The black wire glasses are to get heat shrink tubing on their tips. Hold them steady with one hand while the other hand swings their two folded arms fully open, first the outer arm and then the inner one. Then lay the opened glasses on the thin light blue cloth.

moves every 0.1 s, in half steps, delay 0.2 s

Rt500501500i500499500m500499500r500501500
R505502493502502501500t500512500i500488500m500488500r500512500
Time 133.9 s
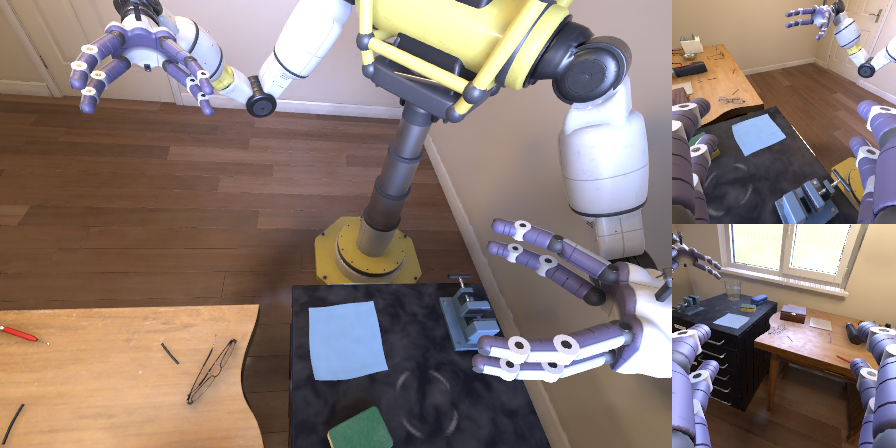C550 R410597412535519408408486462201t529383735i529616735m471616735r471384735e444665543 L578605310413531538539500592202t529617735i529383734m471383734r471617734e704652355

R511504481504504500500
R524506460509508499500t500510499i500489499m500489499r500511499
R534510438513512499500t500506499i500490499m500490499r500510499e499498474
R545514419518516498500t500505500i500489500m500489500r500511500e498496459
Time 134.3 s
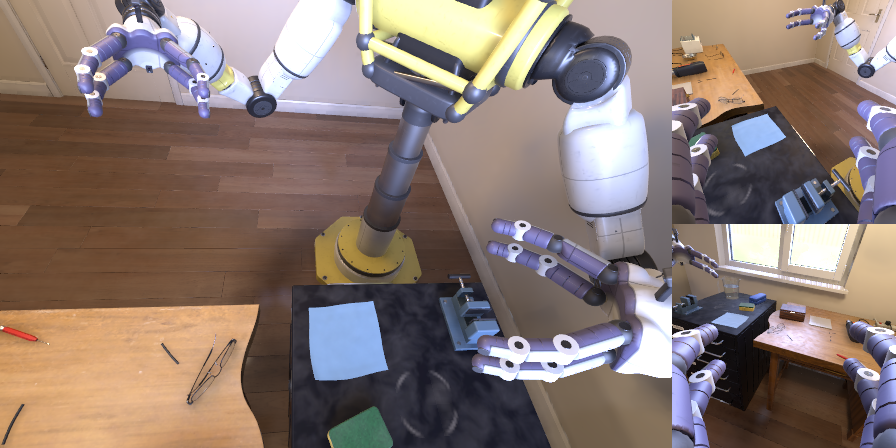C550 R412598408532522408407488465182t529396735i529603735m471603735r471397735e444665542 L578605311413531538539500592202t529617735i529383734m471383734r471617734e704652355

R551516408520518497500t500506500i500488500m500488500r500512500e496494447
R555516405520518497500t500508500i500487500m500487500r500512500e493490438
R555516403520518499500t500508500i500488500m500488500r500512500e493486427
R556516401520518499500t500508500i500488500m500488500r500512500e495484417
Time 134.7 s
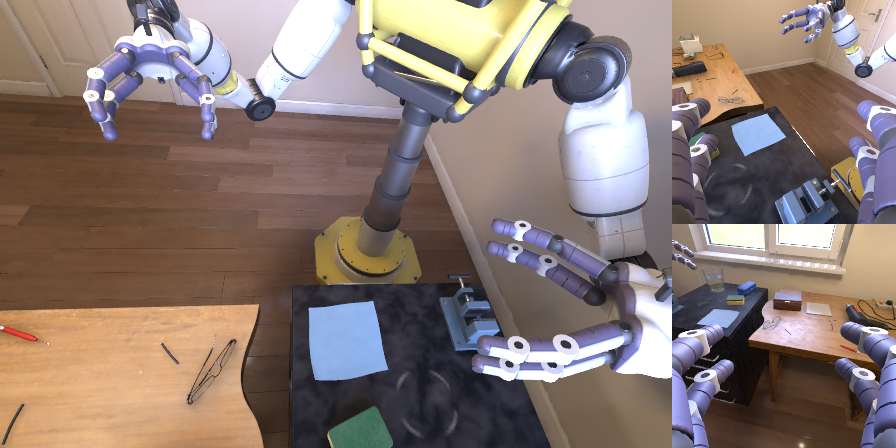C550 R422602390522535409403495475158t529405734i529588734m471588734r471412734e442664531 L578605311413531538540500592202t529617735i529383734m471383734r471617734e704652355

R553516404520520499500t500508500i500488500m500488500r500512500e499480410
R554516403522520498500t500509500i500488500m500488500r500512500e503474401
R553516404522518498500t500510500i500488500m500488500r500512500e507470396
R555516405520518499500t500510500i500488500m500488500r500512500e513468392
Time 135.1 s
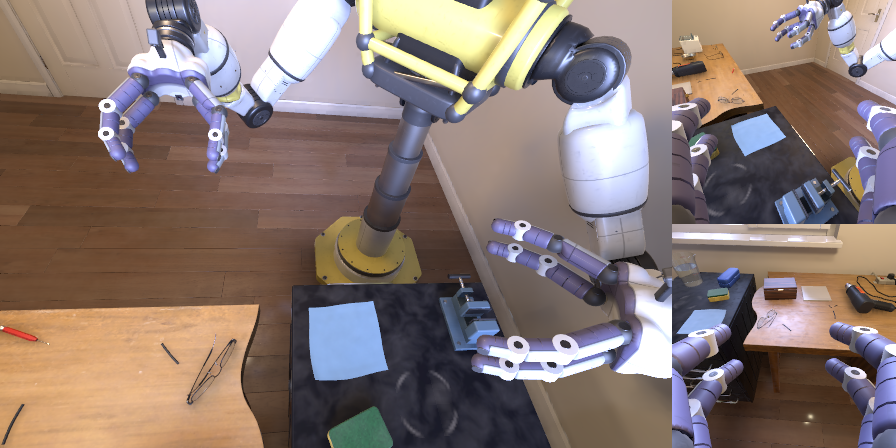C550 R432607369510549413401499488132t529416734i529573734m471573734r471427734e442659512 L578605311413532538540500592202t529617735i529383734m471383734r471617734e704652355

R555516403520518499500t500510500i500488500m500488500r500512500e517464391
R556514401520518497500t500510500i500488500m500488500r500512500e514454394
R554514401520518497500t500511500i500488500m500488500r500512500e482430410
R555518399522518498500t500512500i500488500m500488500r500512500e455406421
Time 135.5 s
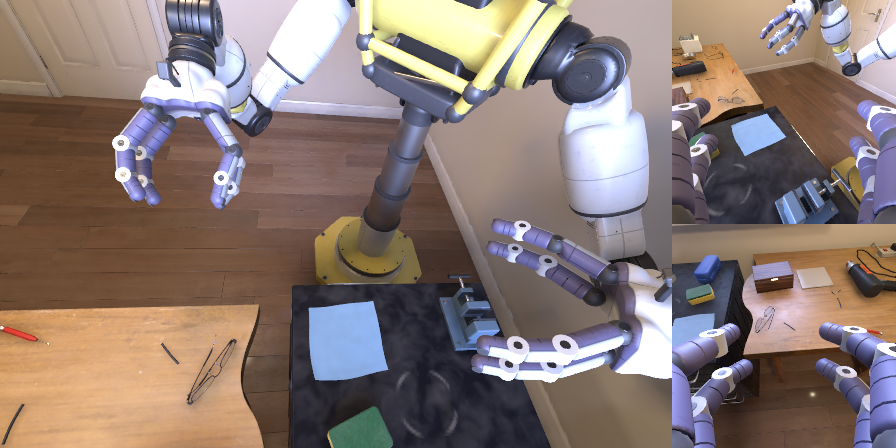C550 R445611346499563422400503504100t529431734i529557734m471557734r471443734e445651489 L578605311413532538540500592202t529617735i529383734m471383734r471617734e704652355

R554518403522518500500t500512500i500488500m500488500r500512500e449390425
R554518403520516497500t500512500i500489500m500489500r500511500e457382422
R551520404518514496500t500512500i500495500m500495500r500505500e472382421
R546526406517514496500t500512500i500497500m500497500r500504500e492388420 L500500500
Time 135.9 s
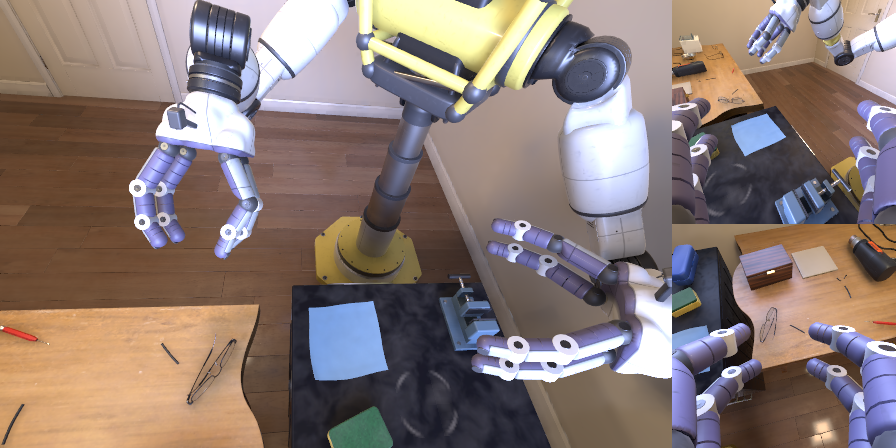C550 R455616328490574434401501517073t529445734i529544734m471544734r471456734e437628470 L578605310413532538540500592202t529617735i529383734m471383734r471617734e704652355

R547534404517514496500t500506500i500499500m500499500r500501500e523408417
R539546412514512497500t500505499i500488498m500488498r500512498e532424426
R531556422512510496500t500505500i500499500m500499500r500501500e542450439
R519560439505508498500t500509498i500489497m500489497r500511497
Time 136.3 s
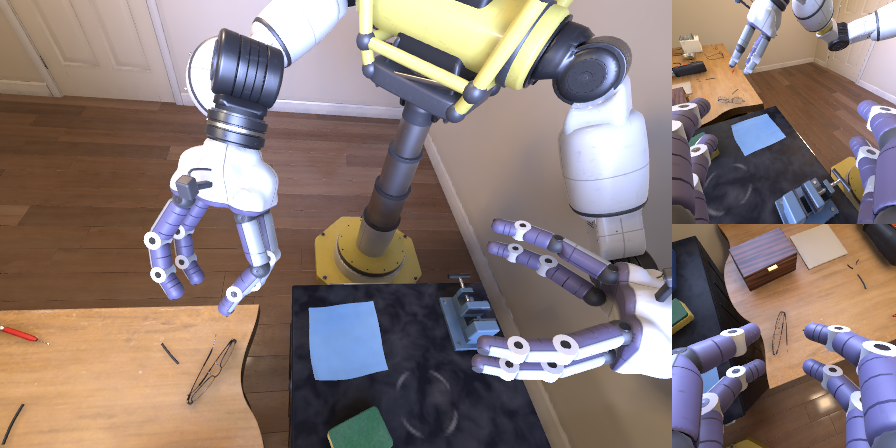C550 R464624308484583447404500529057t529455734i529539734m471539734r471461734e440607452 L578605310413532538540500592202t529617735i529383734m471383734r471617734e704652355

R511558459501504498500t500518495i500480493m500480493r500520493
R502544477498500499500t500499501i500505501m500505501r500495501
R498530489
R500516494t500491503
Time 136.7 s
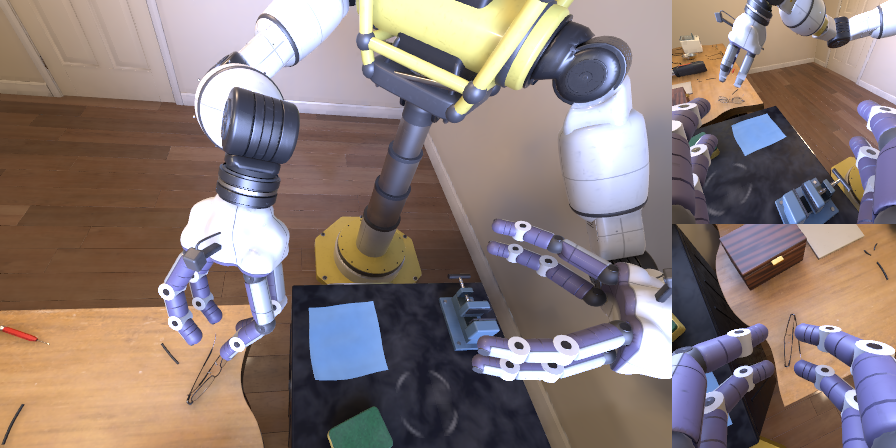C550 R466635299482586452406499533030t529469731i529525730m471525730r471475730e448604445 L578605310413531538540500592202t529617735i529383734m471383734r471617734e704652355

R501508498
hold
hold
hold
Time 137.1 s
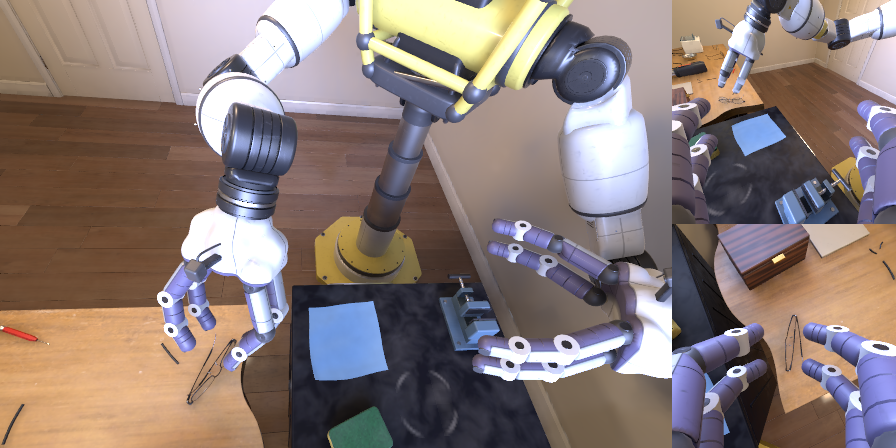C550 R467638298483585451405500532054t529460734i529540734m471540734r471460734e448605445 L579605310413531537539500592202t529617735i529383734m471383734r471617734e704652355

Lt500488505i500507503m500507503r500493503
Lt500441516i500522509m500522509r500478509
Lt500392510i500572516m500572516r500428516
Lt500361483i500586512m500586512r500414512
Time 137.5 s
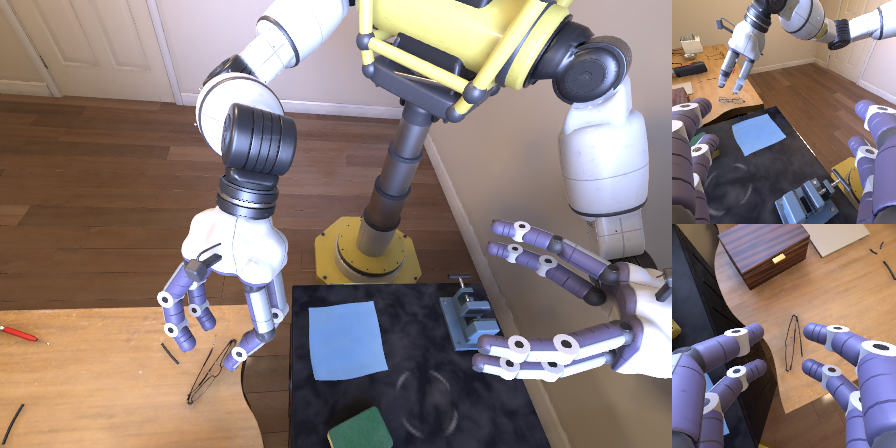C550 R467638298483585450405500532054t529460734i529540734m471540734r471460734e448606446 L579605310413531537539500592179t529596743i529391738m471391738r471609738e704652355

Lt500384461i500578502m500578502r500422502
Lt500436468i500541498m500541498r500459498
Lt500468479i500514499m500511499r500489499
Lt498472480i500526497m500501499r500499499
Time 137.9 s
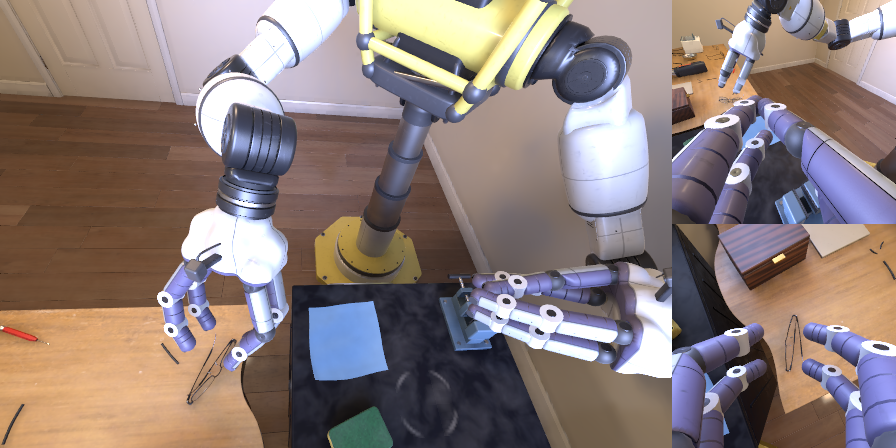C550 R467638298483585450405500532054t529460734i529540734m471540734r471460734e448606446 L579605310413531537539500592000t529471734i529454752m471482749r471518749e704652355

Lt492489490i500537484m500514485r500486485
Lt483512500i500539458m500508459r500492459
Lt475527500i500530431m500496434r500504434
Lt480530503i500523433m500493443r500507443
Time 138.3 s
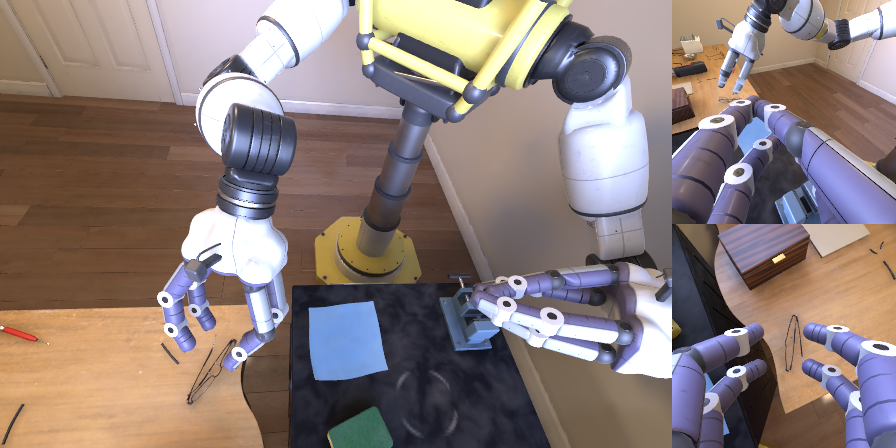C550 R467638298483585450405500532054t529460734i529540734m471540734r471460734e448606446 L579605310413531537539500592000t523470731i529457744m471490734r471510734e704652355

Lt493515500i500510457m500495469r500505469
Lt495510500i500494492m500494494r500506494
Lt496505500i500497495m500497494r500503494
Rt500501500i500499500m500499500r500501500 Lt497503501i500498496
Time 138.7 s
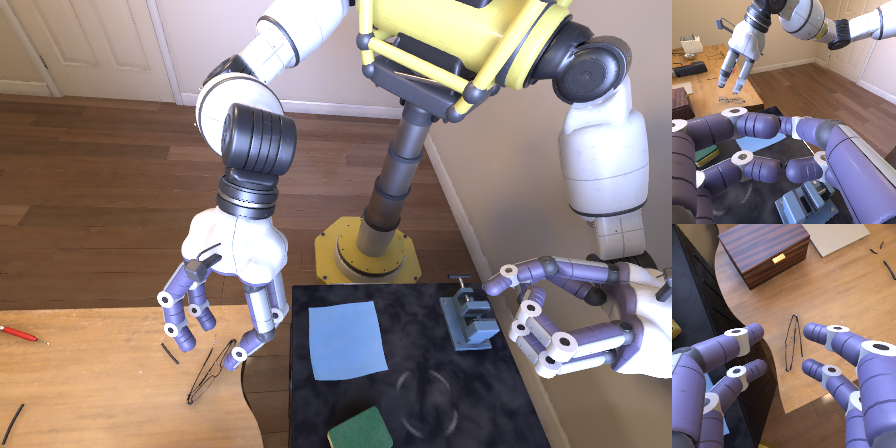C550 R467638298483585450405500532054t529460734i529540734m471540734r471460734e448606446 L579605310413531537539500592000t503499733i529482678m471484679r471516679e704652355

R498506499t500505500i500496500m500496500r500504500 Lt499501502i500500496
R497514497 Lt500500501i500501499
R496530494t500505500i500496500m500496500r500504500 Lt500499500i500501499
R495546492t500505500i500496500m500496500r500504500
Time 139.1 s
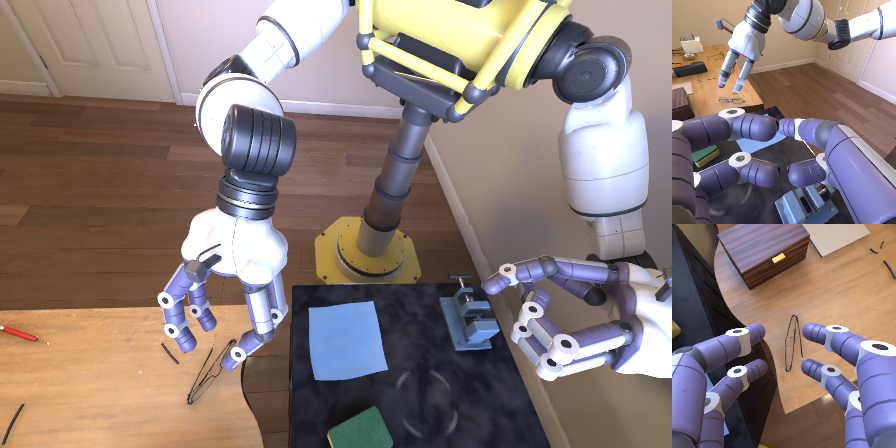C550 R466640297483585451405500532046t529465734i529536734m471536734r471464734e448606446 L578605310413531538539500592000t500502735i529481674m471482673r471518673e704652355

R493554489t500505500i500496500m500496500r500504500e511526504 Li500501499
R493552489t500505500i500496500m500496500r500504500 Lt500499500i500501499
R495542490t500505500i500496500m500496500r500504500
R496536492t500505500i500496500m500496500r500504500
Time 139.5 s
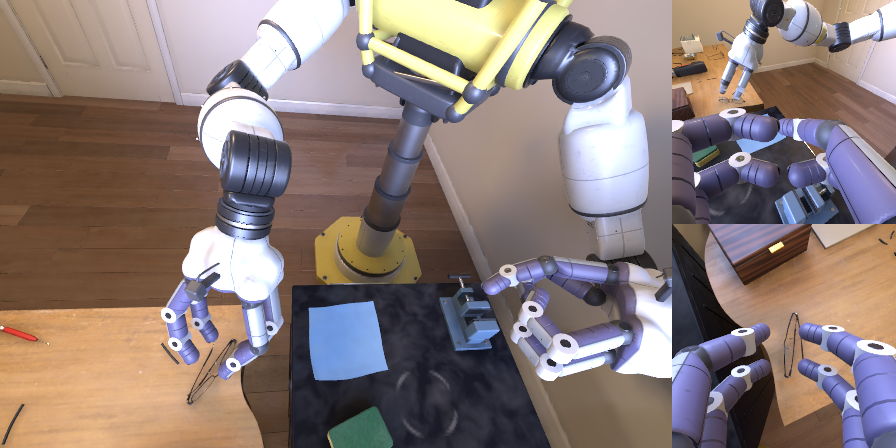C550 R465651295483586451405500532035t529471734i529532734m471532734r471468734e450610446 L578605310413531538539500592000t500501734i529482673m471482673r471518673e704652355

R498526493t500505500i500496500m500496500r500504500
R500518496t500505500i500496500m500496500r500504500
R499508497t500505500i500496500m500496500r500504500
Rt500504500i500496500m500496500r500504500
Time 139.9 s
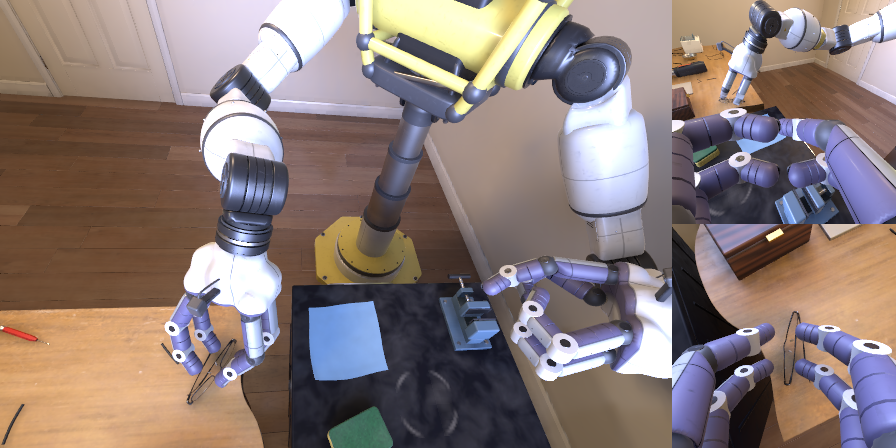C550 R464655294483585451405500532025t529477734i529527734m471527734r471472734e451612446 L578605310413531538539500592000t500500734i529482673m471482673r471518673e704652355

Rt500504500i500496500m500496500r500504500
Rt500504500i500496500m500496500r500504500
Rt500504500i500496500m500496500r500504500
Rt500504500i500496500m500496500r500504500
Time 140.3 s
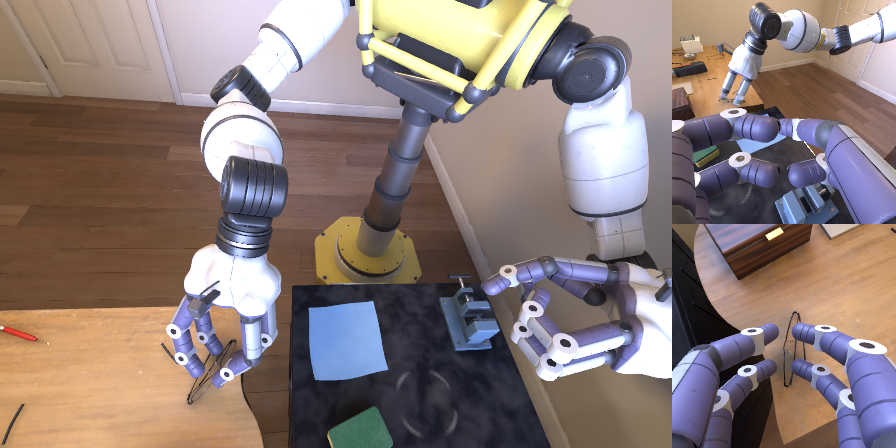C550 R464656294483585450405500532014t529483734i529523734m471523734r471477734e451612447 L578605310413531538539500592000t500500734i529482673m471482673r471518673e704652355

Rt500504500i500496500m500496500r500504500
Rt500504500i500496500m500496500r500504500
Rt500505500i500496500m500496500r500504500
Ri500496500m500496500r500504500
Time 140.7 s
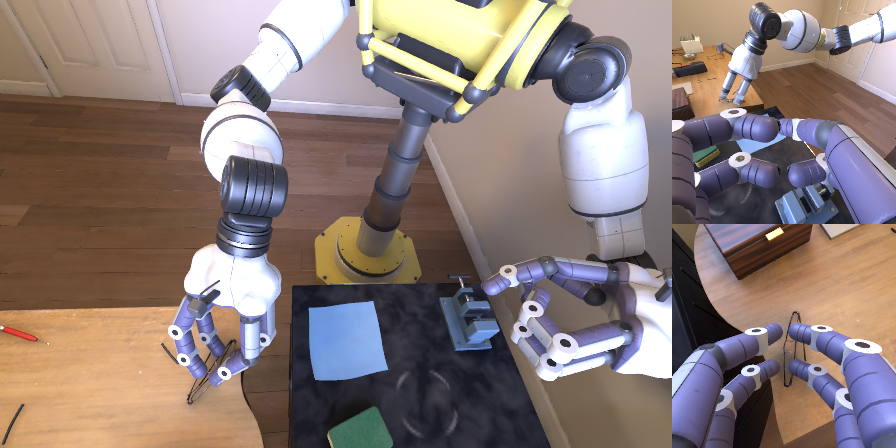C550 R464656294483585450405500532004t529488734i529518734m471518734r471482734e451612447 L578605310413531538539500592000t500500734i529482673m471482673r471518673e704652355

Ri500496500m500496500r500504500
Ri500496500m500496500r500504500
Ri500495500m500496500r500504500
Ri500495500m500501500r500499500
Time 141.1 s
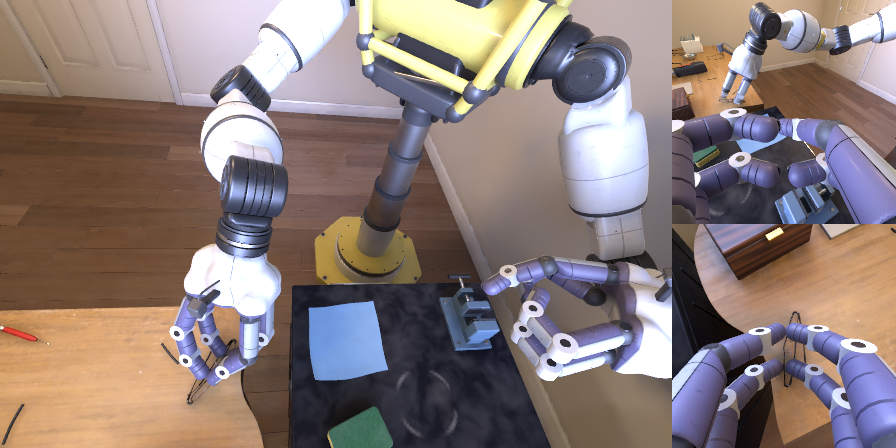C550 R464656294483585450405500532000t529491735i529514735m471513735r471486735e451612447 L578605310413531538539500592000t500500734i529482673m471482673r471518673e704652355

Rt500503499i500497499m500497499r500503499
Ri500497497m500496498r500504498
Rt500504498i500496497m500495498r500505498
R500492500i500496498 L498498499
R500478500t500503499 L496496499503500499500
R502454501499500497500 L493490497507498498500
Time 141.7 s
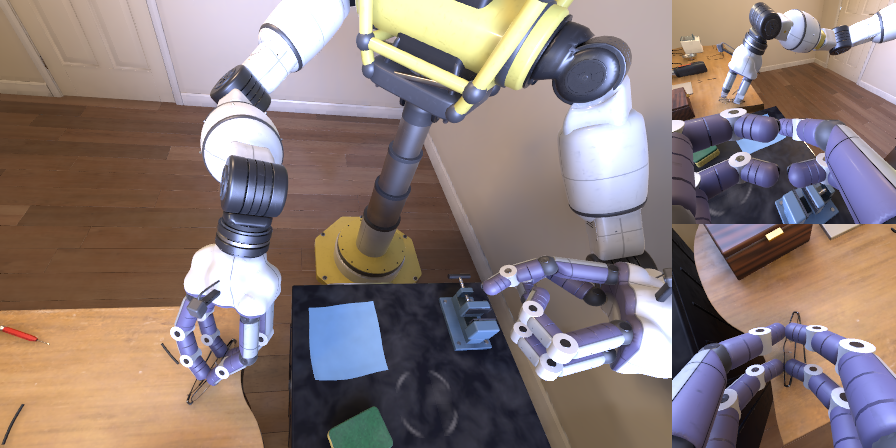C550 R464655294483585450405500532000t529491734i529513734m471513734r471487734e450612447 L578605310413531538539500592000t500500734i529482673m471482673r471518673e704652355

R504432501498500495500e495478492 L489486494510496497500
R508416501496500488500e494478493 L484480492512496496500
R514410503493500478500t500502499i500496499e490484498 L481474489517494494500
R516418504492500471500 L477468487519494494500
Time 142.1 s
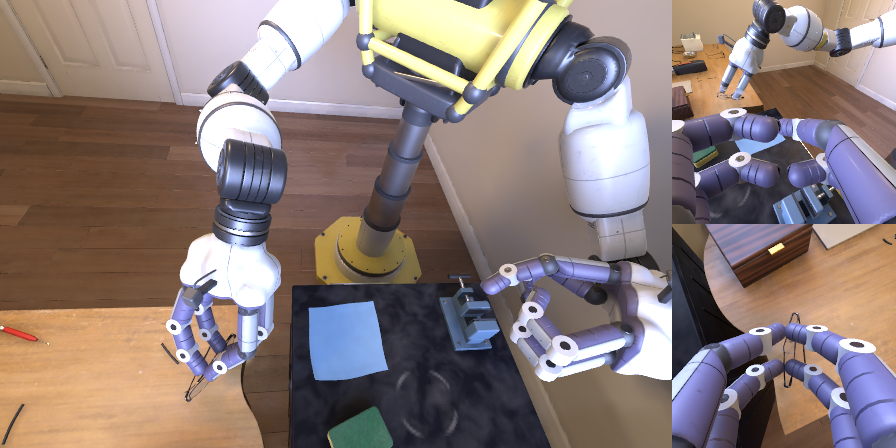C550 R465645294485585449405503532000t529491735i529513734m471513734r471487734e449608446 L577603309413531538538494592000t500500734i529482673m471482673r471518673e704650352

R519434507489500466500 L475466486519492494500
R519450505488500463500 L473468486520492492500
R519454505486500463500 L473466486522492493500
R521454506486500463500 L473464486521492495500
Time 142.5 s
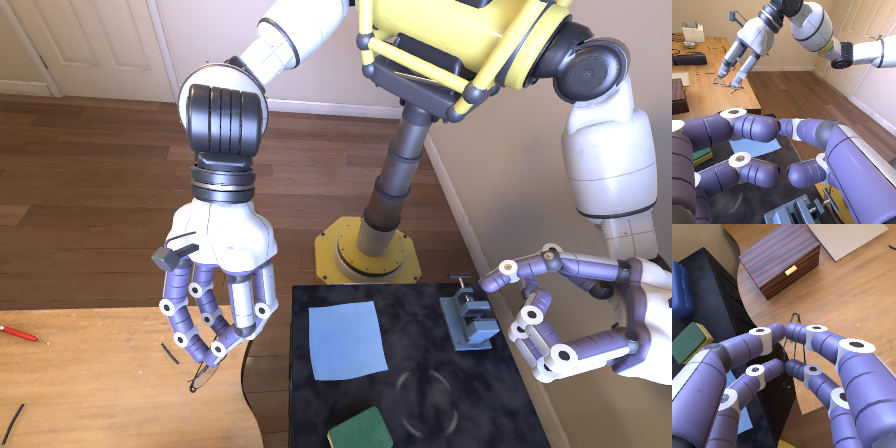C550 R470628295503583444408525532000t529491735i529513735m471513734r471487734e446609448 L572596307413530538533479592000t500500734i529482673m471482673r471518673e703644344

R523456507486500463500e503540520 L475466486521492495500
R524454505486500463500i500497499e508542518 L475468486521492495500
R521456506486500463500e511542517 L475466486521492495500
R521456506486500463500 L473466486521490495500
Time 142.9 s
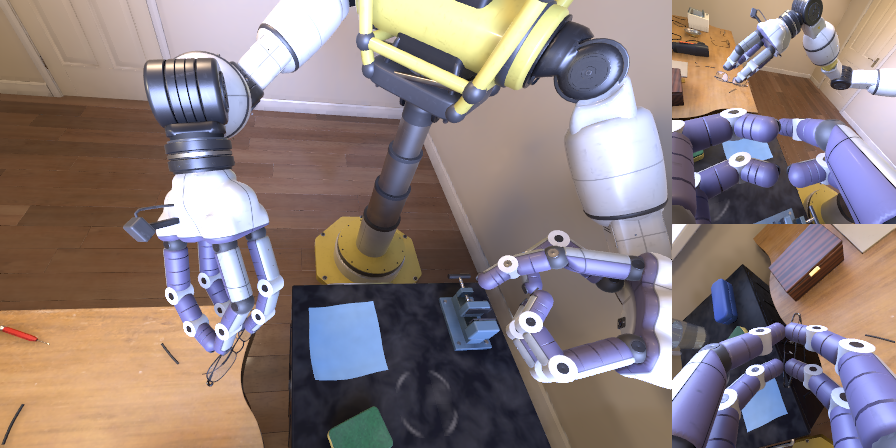C550 R476616296526572435421554528000t529491735i529513735m471513734r471487734e446616452 L565588303412528539526460588000t500500734i529482673m471482673r471518673e702638337

R524456505486500463500 L474464484521490495500
R524458505486500463500t500502499 L475466486521492495500
R524456505484500462500 L475466486521492495500
R526458505485500465500 L475466486521492495500
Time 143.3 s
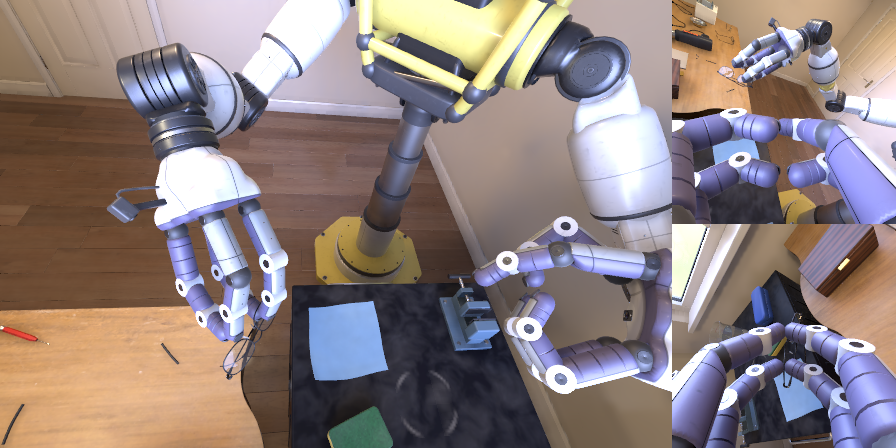C550 R481607297541558430436573523000t529491735i529513735m471513734r471487734e449624455 L560581301412527538520447583000t500500734i529482673m471482673r471518673e700632331

R526458505485500465500e537548510 L473466486521492495500
R526456503486500463500e544548508 L473468486521492495500
R526458505486500463500 L473466486521490495500
R526458505486500463500 L473464486521490495500
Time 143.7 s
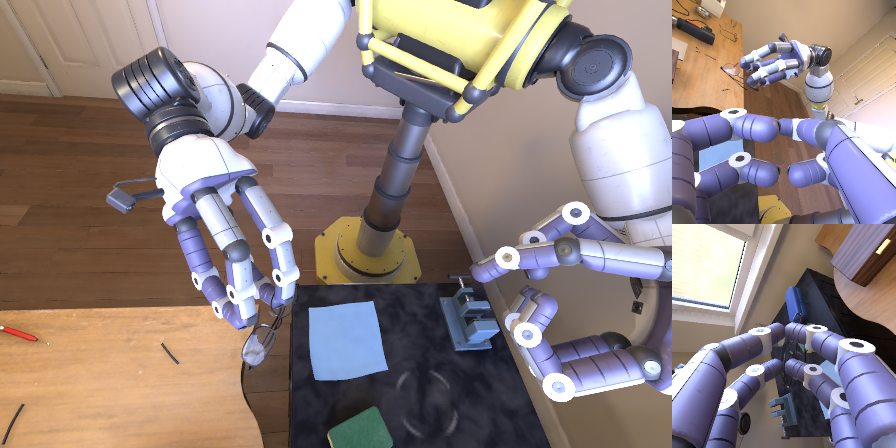C550 R487597298554539425457589515000t529491735i529513735m471513734r471487734e456633457 L554574298411525538513433574000t500500734i529482673m471482673r471518673e697626326

R528458504484500462500 L475466486521492495500
R526458503484500462500 L473468488521492495500
R528458504486500463500e569546504 L468468488521492495500
R528458504486502463500e570542503 L460472492519492494500
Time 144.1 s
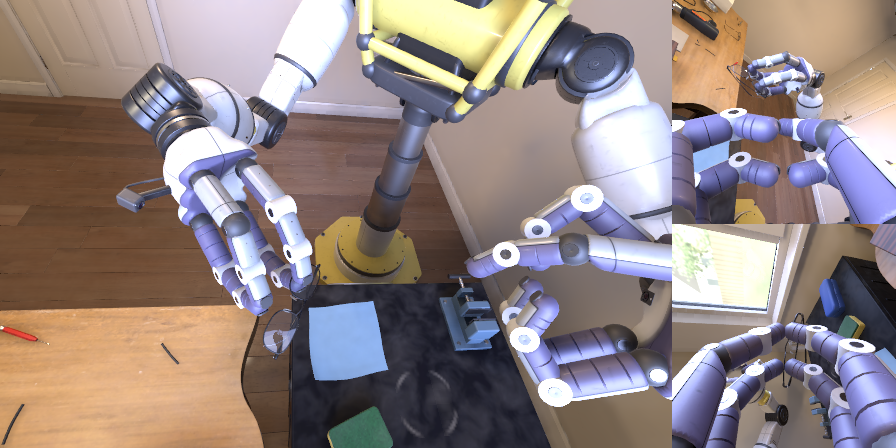C550 R493586299561516423483598506000t529491735i529513735m471513734r471487734e465641458 L549567295410524538505422562000t500500734i529482673m471482673r471518673e694621321

R531458503486502463500t500501499e549538512 L455478496519492494500
R528458504485500465500e539532515 L453486500516492497500
R528460506485500465500e544530512 L456494505511494498500
R526464503487500467500t500502499e537528514 L461504507
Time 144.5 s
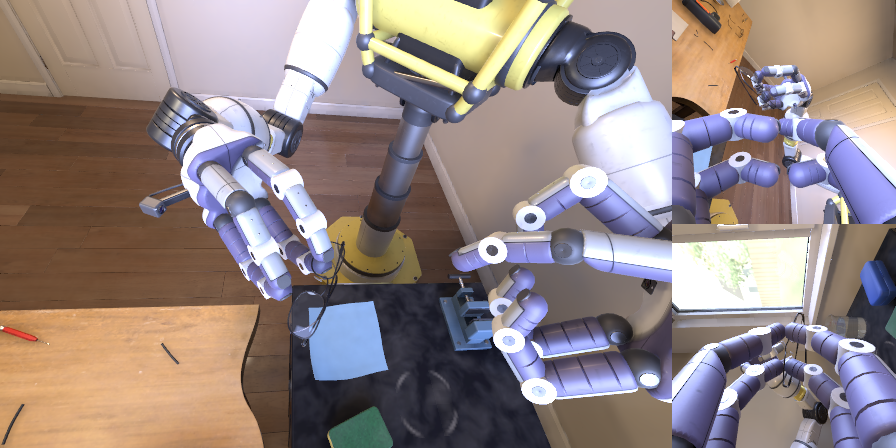C550 R499576300562492422509600497000t529490734i529513735m471513734r471487734e476648460 L540561293410523537498413550000t500500734i529482673m471482673r471518673e688617316

R523470502489500472500e520522514 L470506506502496501500
R516478502491500479500e506514513 L480508508
R512486502494500487500e500508511 L490506505
R508494501496500492500e500504506 L493504502
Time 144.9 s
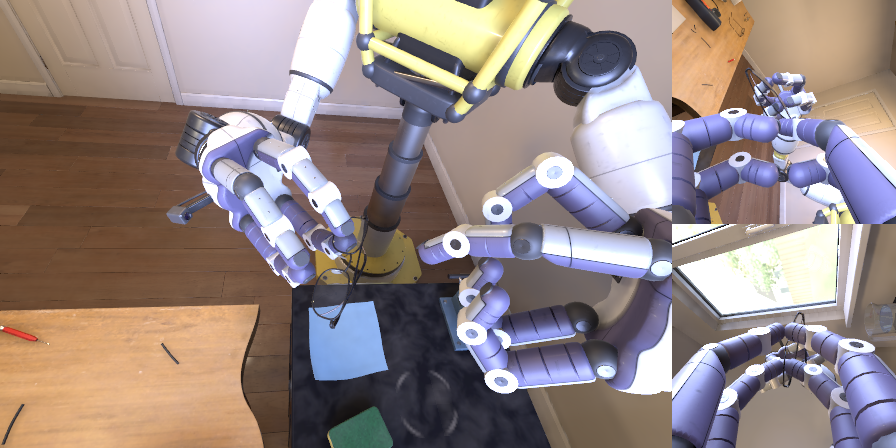C550 R503567300557471423532594489000t529490734i529513735m471513734r471487734e480653462 L532561295409523536496411546000t500500734i529482673m471482673r471518673e684617315

Re501502503
R500502500
hold
hold
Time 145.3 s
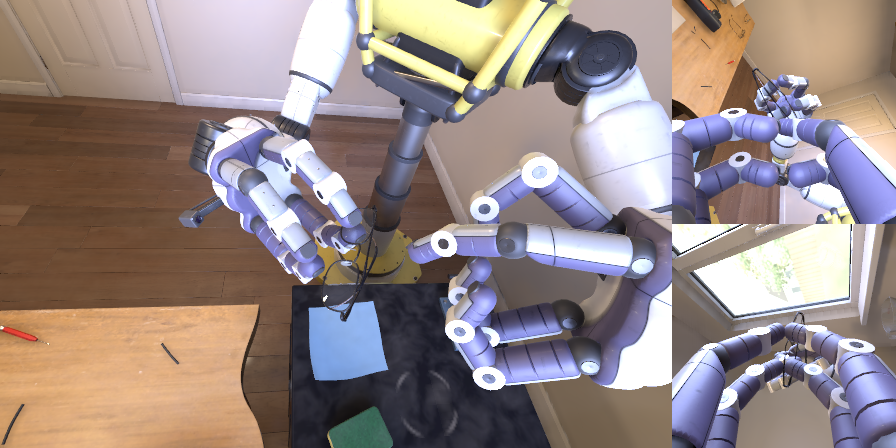C550 R504566301556468423535593487000t529490734i529513735m471513734r471487734e480653463 L531562295409522535496411546000t500500734i529482673m471482673r471518673e684618315

hold
hold
L499500502
L492504504
L485508507
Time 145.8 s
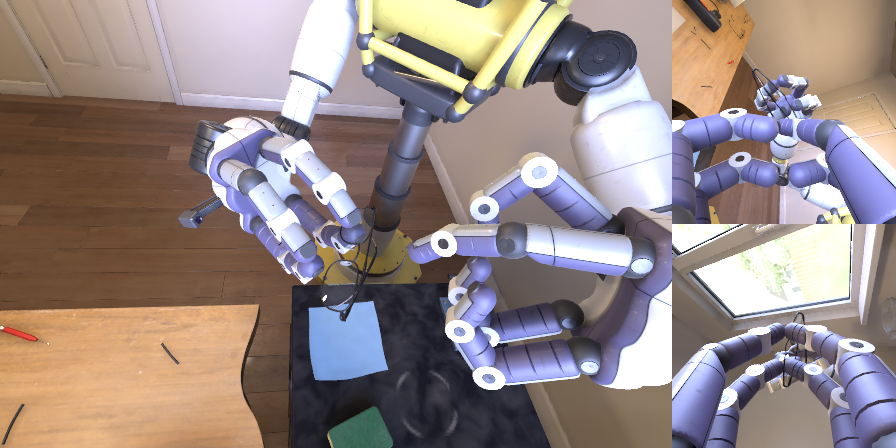C550 R504566301556468424535593487000t529490734i529513735m471513734r471487734e480653463 L531562295409522535496411546000t500500734i529482673m471482673r471518673e684618315

L474512512
L469514514
L470512512
L477510511
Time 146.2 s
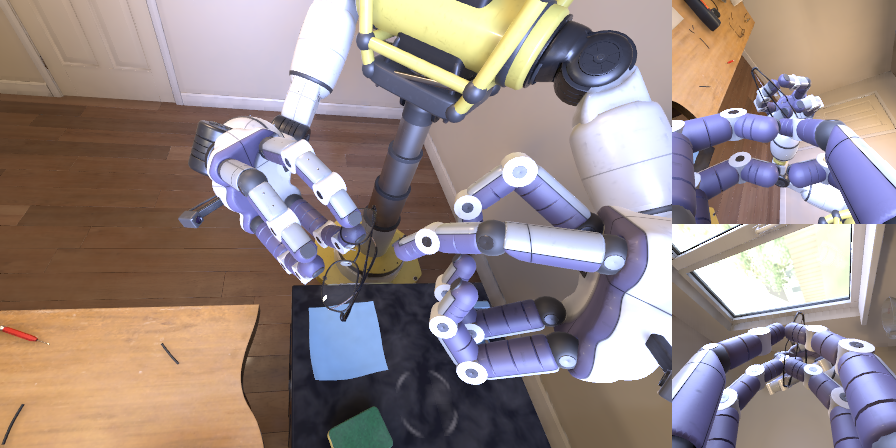C550 R504566301556468424535593487000t529490734i529513735m471513734r471487734e480653463 L526564297409522535496411546000t500500734i529482673m471482673r471518673e681619315

L485506507
L492504504
L498506499
L501512496
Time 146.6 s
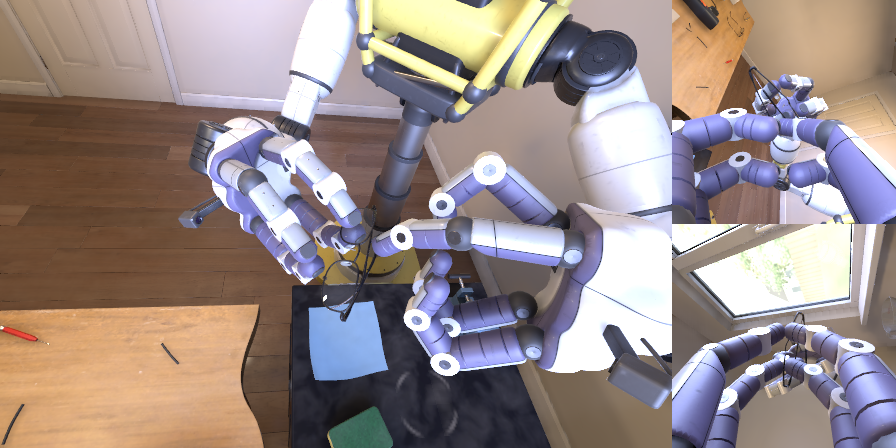C550 R504566301556468424535593487000t529490734i529513735m471513734r471487734e480653463 L522566299409522535496411546000t500500734i529482673m471482673r471518673e679620315

Rt500503499 L505520493
L505530491
L500540487
Rt500502499 L496546483
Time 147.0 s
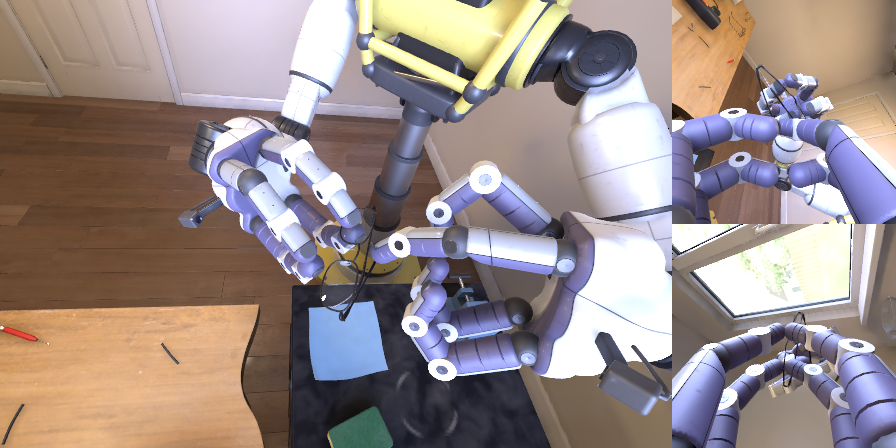C550 R504566301556468424535593487000t529491734i529513735m471513734r471487734e480653463 L523570298409522535496411546000t500500734i529482673m471482673r471518673e680622317

L493548478
L493544472
L494536466
L496528466
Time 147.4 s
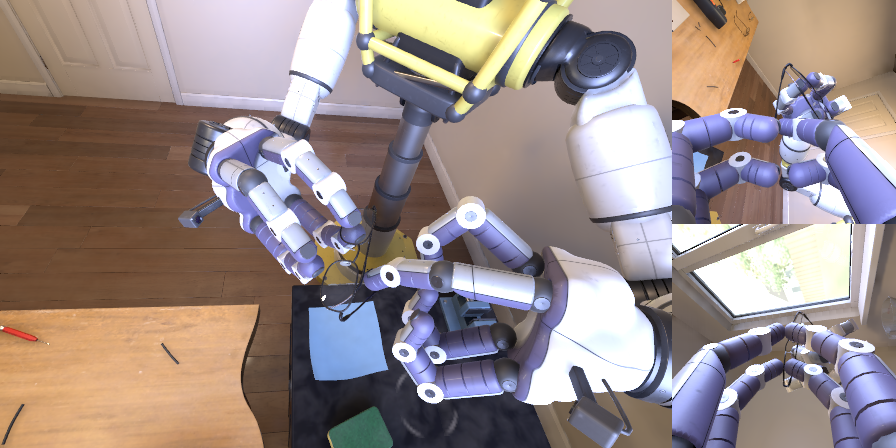C550 R504566301556468424535593487000t529491734i529513735m471513734r471487734e480653463 L522579293409522536497411546000t500500734i529482673m471482673r471518673e680626319

L496518471
L496510477
L497506484
L499504491
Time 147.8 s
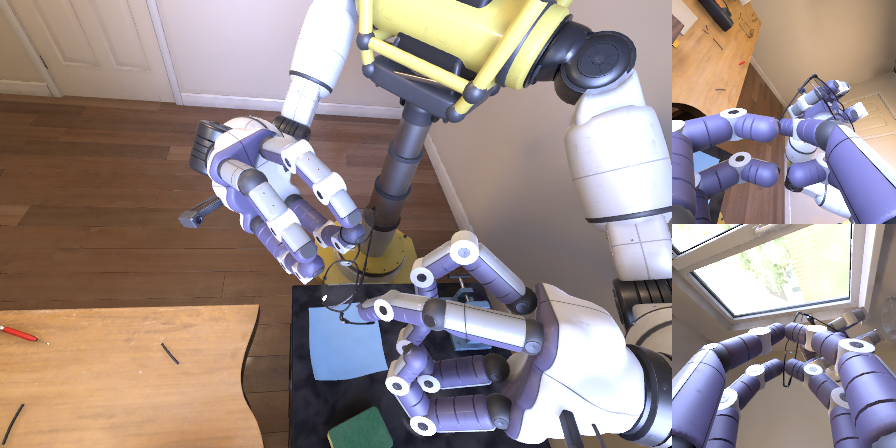C550 R504566301556468424535593487000t529491734i529513735m471513734r471487734e480653463 L521584287409522536497411546000t500500734i529482673m471482673r471518673e677627318

L503496499
L507488503
L517476506
L522462510
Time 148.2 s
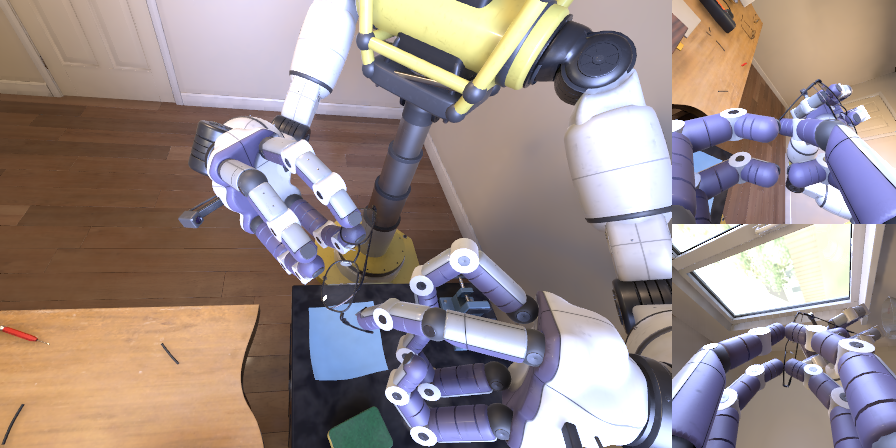C550 R504566301556468424535593487000t529491734i529513735m471513734r471487734e480653463 L521583286409522535496411546000t500500734i529482673m471482673r471518673e677626318

L519444511
L511432515e496476483
L501426513
L494426511
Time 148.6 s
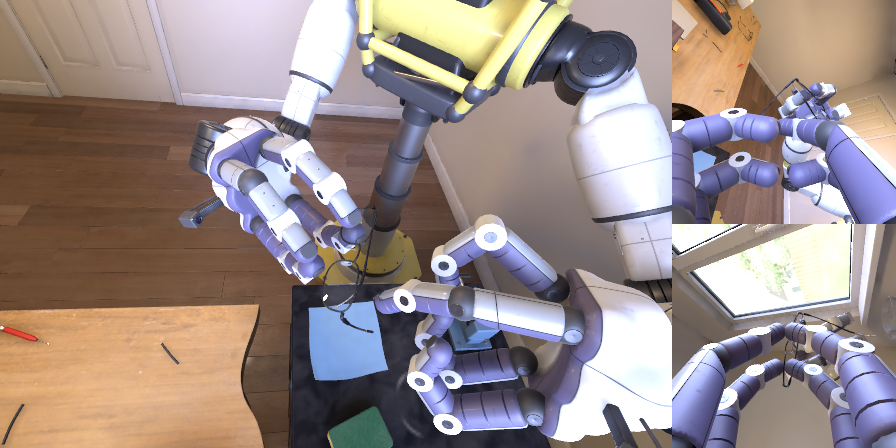C550 R504566301556468424535593487000t529491734i529513735m471513734r471487734e480653463 L525573288409522535496411546000t500500734i529482673m471482673r471518673e680622316

L492446504
L491464501
L494486498
hold
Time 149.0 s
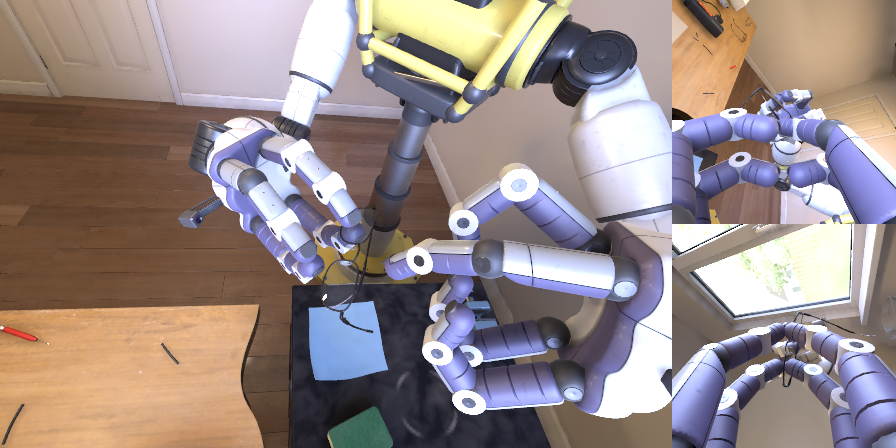C550 R504566301556468424535593487000t529491734i529513735m471513734r471487734e480653463 L524560290409523535495412546000t500500734i529482673m471482673r471518673e676616312

hold
hold
hold
L490504505
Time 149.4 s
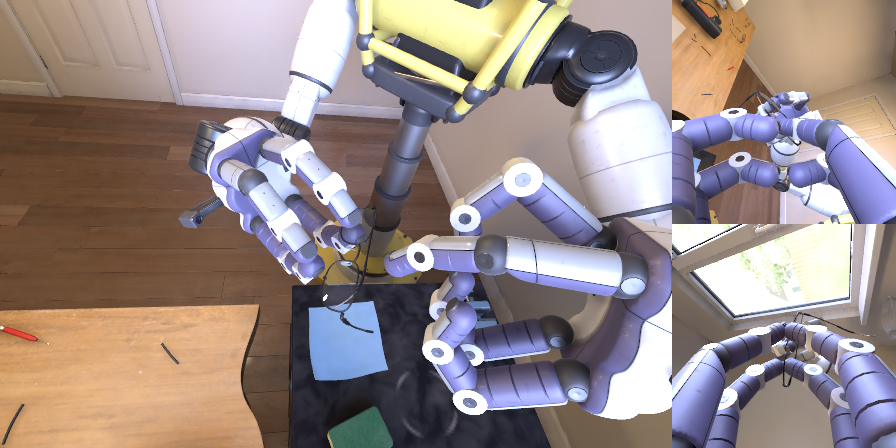C550 R504566301556468424535593487000t529491734i529513735m471513734r471487734e480653463 L524560289409522535496411546000t500500734i529482673m471482673r471518673e675616312

L482508508
L475510510
Ri500498499 L478510509
L483508504
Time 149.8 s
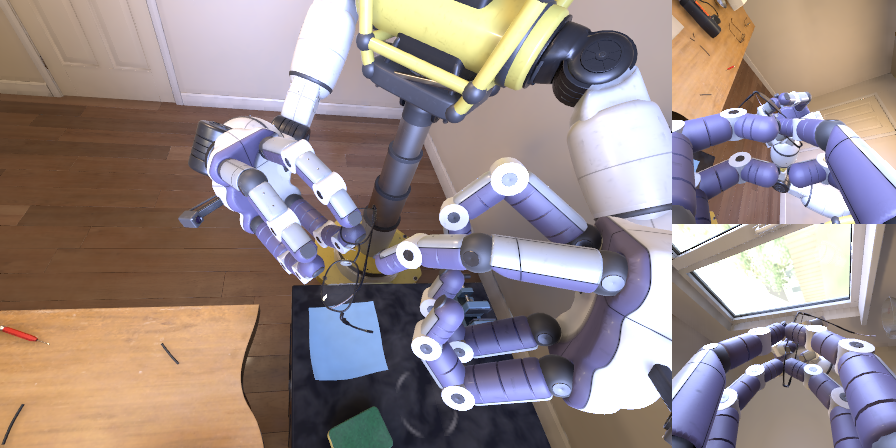C550 R504566301556468424535593487000t529491734i529513735m471513734r471487734e480653463 L520561291409522535496411546000t500500734i529482673m471482673r471518673e673617312

L490506503
L497506501
L504512501
L508522501
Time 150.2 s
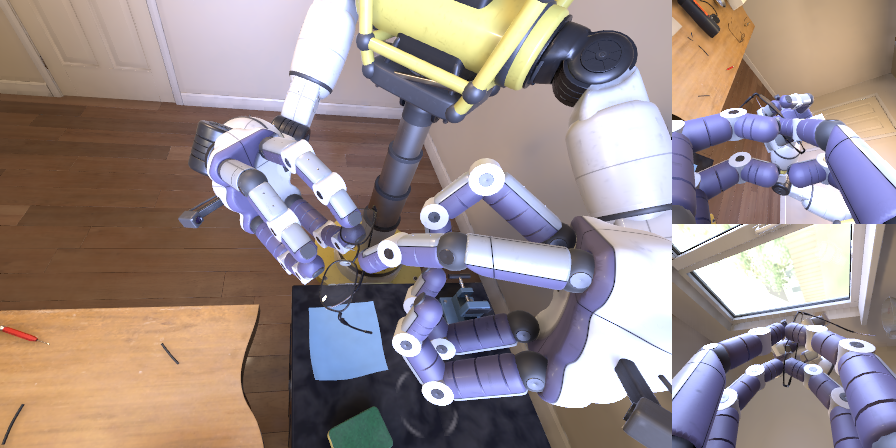C550 R504566301556468424535593487000t529491734i529513735m471513734r471487734e480653463 L518563292409522535496411546000t500500734i529482673m471482673r471518673e672617312

L509532504
L510540512
L511546521
L515544529
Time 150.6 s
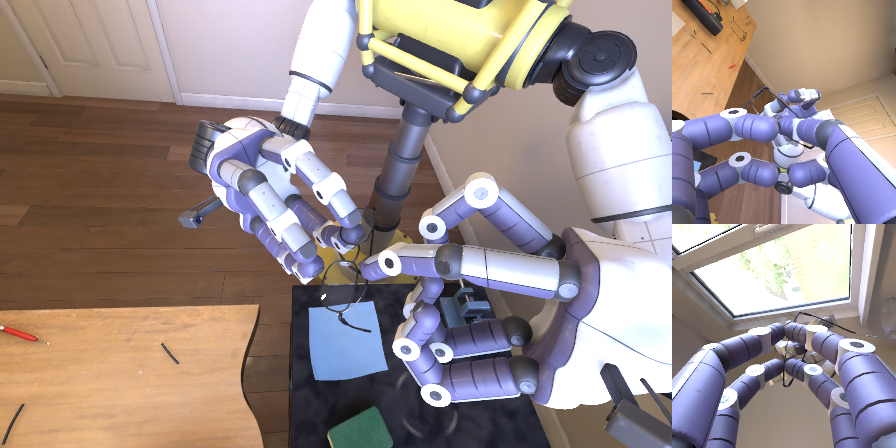C550 R504566301556468424535593487000t529491734i529513735m471513734r471487734e480653463 L520569293409522535496411546000t500500734i529482673m471482673r471518673e676621315

L519542535
L521530536
L520520533
L517514530
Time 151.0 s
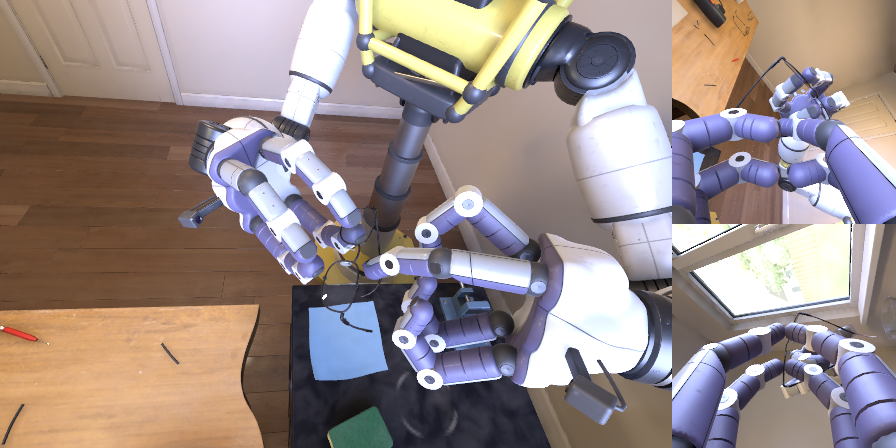C550 R504566301556468424535593487000t529491734i529513735m471513734r471487734e480653463 L523578299409522534496411546000t500500734i529482673m471482673r471518673e684626320

L512508524
L509504516
L505504510
L504502500
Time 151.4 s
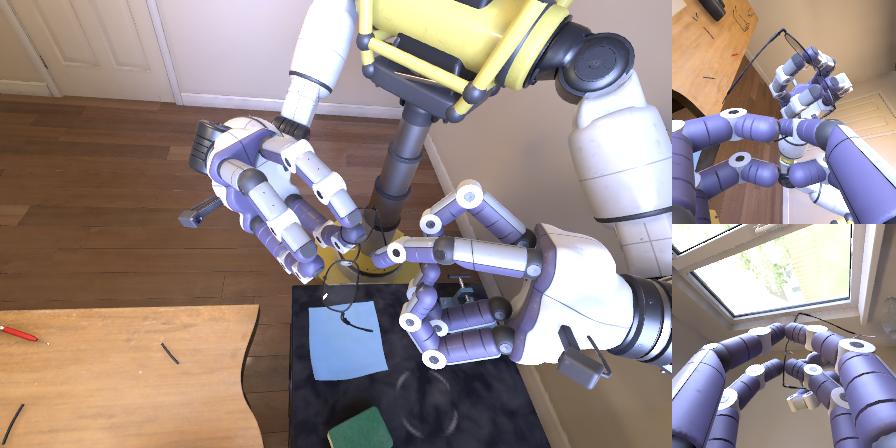C550 R504566301556468424535593487000t529491734i529513735m471513734r471487734e480653463 L526580305409522535496411546000t500500734i529482673m471482673r471518673e689627322

L508498490
L518494481
L527490474
L539484470
